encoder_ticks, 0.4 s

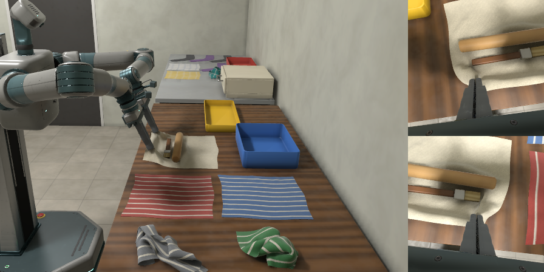R joints 112 40 -116 128 -109 71 92, 573 -181 55, 40 -1 -92, -1 -100 0, 2. L joints 93 19 -92 118 -111 91 98, 575 9 54, 39 -1 -92, -1 -100 0, 2. Torso joints 569. Base. Camera 754 -1606 676, 2 93 -37, 100 -2 2
3320,2502,731,3509,811,2851,3100,2,3106,2265,1003,3385,783,3085,3163,2,569,0,0,2048

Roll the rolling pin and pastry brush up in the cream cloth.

3338,2486,751,3394,949,2849,2964,0,3123,2262,1034,3275,873,3078,3052,0,570,0,0,2048
